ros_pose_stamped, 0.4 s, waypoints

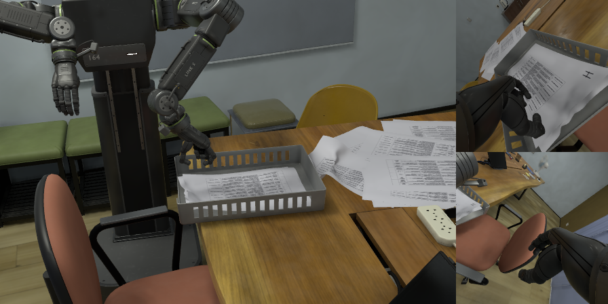R 440 -100 1020, 0 0 -100, 100 0 0, 39, tips 13 13 104, 18 65 105, 3 65 105, -10 66 102, -23 68 92. L 504 201 842, -1 -12 -99, -10 -99 12, 20, tips 14 -17 91, 14 -62 92, 6 -36 62, -8 -34 55, -18 -33 50. Camera 1834 106 1536, -89 12 -44, 16 99 -5
right_pose: {position: {x: 0.4404, y: -0.0998, z: 1.0202}, orientation: {x: -0.706, y: -0.709, z: -0.002, w: 0.001}}
right_gripper: {position: 0.0394}
right_thumb: {thumb_x: 0.0129, thumb_y: 0.0132, thumb_z: 0.1043}
right_index: {index_x: 0.0176, index_y: 0.0652, index_z: 0.1050}
right_middle: {middle_x: 0.0033, middle_y: 0.0652, middle_z: 0.1052}
right_ring: {ring_x: -0.0104, ring_y: 0.0659, ring_z: 0.1025}
right_little: {little_x: -0.0229, little_y: 0.0679, little_z: 0.0917}
left_pose: {position: {x: 0.5040, y: 0.2010, z: 0.8419}, orientation: {x: 0.997, y: -0.050, z: -0.003, w: 0.060}}
left_gripper: {position: 0.0201}
left_thumb: {thumb_x: 0.0140, thumb_y: -0.0165, thumb_z: 0.0910}
left_index: {index_x: 0.0137, index_y: -0.0621, index_z: 0.0919}
left_middle: {middle_x: 0.0056, middle_y: -0.0364, middle_z: 0.0622}
left_ring: {ring_x: -0.0082, ring_y: -0.0343, ring_z: 0.0550}
left_little: {little_x: -0.0182, little_y: -0.0329, little_z: 0.0495}

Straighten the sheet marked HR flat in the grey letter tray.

right_pose: {position: {x: 0.4404, y: -0.0997, z: 1.0202}, orientation: {x: -0.706, y: -0.709, z: -0.002, w: 0.001}}
right_gripper: {position: 0.0398}
right_thumb: {thumb_x: 0.0130, thumb_y: 0.0127, thumb_z: 0.1044}
right_ring: {ring_x: -0.0105, ring_y: 0.0658, ring_z: 0.1024}
left_pose: {position: {x: 0.5380, y: 0.2102, z: 0.8175}, orientation: {x: 0.990, y: 0.139, z: -0.003, w: -0.001}}
left_gripper: {position: 0.0202}
left_thumb: {thumb_x: 0.0141, thumb_y: -0.0162, thumb_z: 0.0908}
left_index: {index_x: 0.0136, index_y: -0.0618, index_z: 0.0910}
left_ring: {ring_x: -0.0082, ring_y: -0.0343, ring_z: 0.0551}
left_little: {little_x: -0.0180, little_y: -0.0329, little_z: 0.0496}
